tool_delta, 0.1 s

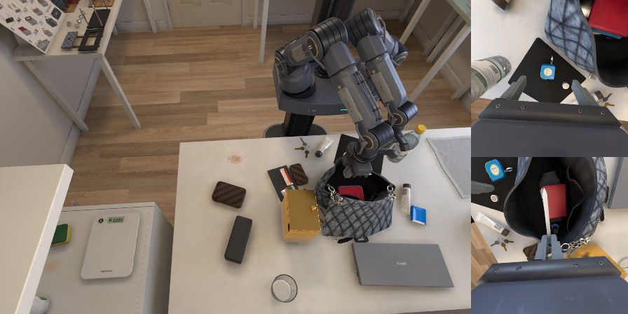R 394 827 437, -1 100 0, 0 0 -100, 7. L 552 892 574, 0 100 -2, -98 0 -18, 94. Base. Camera 1746, -1 85 52, 100 1 0

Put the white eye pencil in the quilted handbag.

R514509513499500489498 L493493529500499499497 B500500500
